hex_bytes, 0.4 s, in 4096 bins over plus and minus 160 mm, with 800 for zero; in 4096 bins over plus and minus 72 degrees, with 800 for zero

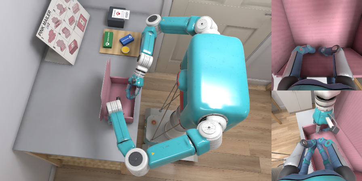R 24 1138 480, -34 59 -73, -46 57 68, 0, tips 0 -6 123, 8 0 124, 0 7 123, -8 0 123. L -51 1242 382, 1 100 3, 81 -2 59, 13, tips 0 15 118, 14 0 119, 0 -12 119, -10 0 118. Base. Camera 2115, 4 91 41, 100 -5 0

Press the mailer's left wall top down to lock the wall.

7F65E0B047C67FA81AFFF8008008008128008038008008008008008008068057E47D47D87FEFFF800800800800800800800800800800800800800800800
